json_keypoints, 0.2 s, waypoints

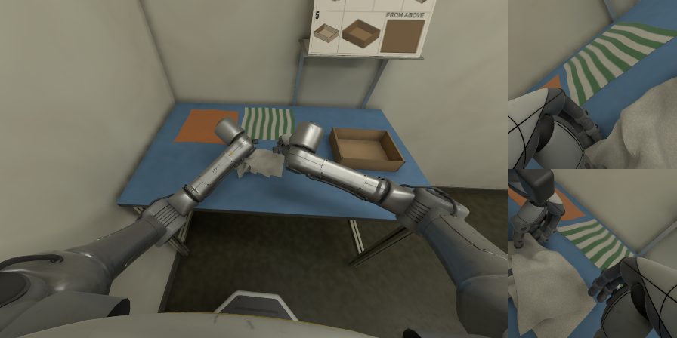R 655 -68 865, 2 0 -100, 98 21 2, 70, tips 12 8 134, 25 94 135, 6 94 135, -11 94 132. L 721 116 817, 0 1 -100, -100 -1 0, 27, tips 14 -21 135, 25 -63 136, 6 -66 136, -11 -66 132. Base. Head 5 50. Camera 132 6 1415, 64 6 -77, 9 -100 0
{"right": {"points": [653.3, -68.3, 984.8, 611.1, -77.5, 864.1, 699.0, -58.2, 865.5], "thumb": [11.6, 7.7, 133.5], "index": [25.1, 93.7, 135.4], "middle": [6.2, 94.0, 135.1], "ring": [-11.4, 94.4, 131.6]}, "left": {"points": [721.9, 115.5, 937.1, 697.9, 115.9, 817.1, 745.1, 116.3, 817.0], "thumb": [13.7, -21.4, 134.6], "index": [25.3, -63.4, 135.8], "middle": [6.1, -66.0, 135.7], "ring": [-11.5, -66.5, 131.5]}, "base": [0.0, 0.0, 0.000], "head": [0.086, 0.871]}

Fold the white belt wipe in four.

{"right": {"points": [653.6, -68.3, 984.5, 611.5, -77.4, 863.8, 699.3, -58.2, 865.2], "thumb": [11.8, 7.5, 133.7], "index": [25.1, 94.2, 135.5], "middle": [6.1, 94.1, 135.3], "ring": [-11.3, 94.6, 131.7]}, "left": {"points": [722.1, 116.2, 934.9, 703.7, 116.6, 814.8, 740.7, 117.0, 814.9], "thumb": [14.7, -24.4, 134.6], "index": [25.3, -57.4, 135.8], "middle": [6.1, -60.0, 135.7], "ring": [-11.5, -61.5, 131.5]}, "base": [0.0, -0.1, 0.000]}
